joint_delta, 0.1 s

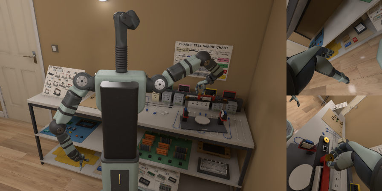R joints 165 56 -48 75 -31 -63 -88, 357 -572 1040, 1 0 -100, 64 77 0, 19, tips 11 23 104, 20 56 105, 4 54 105, -8 34 51. L joints 154 146 -44 65 -25 -2 -131, 167 302 528, 1 -2 -100, -100 0 -1, 81, tips 13 10 103, 18 -89 104, 3 -90 105, -11 -90 102. Torso joints 782. Base. Camera -1029 -68 1620, 91 -5 -40, -4 -100 3

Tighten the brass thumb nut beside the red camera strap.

R493394377650408766727485t504521493i499491497m500492496r500500498 L501500500499501500501500t500500500 B500500500
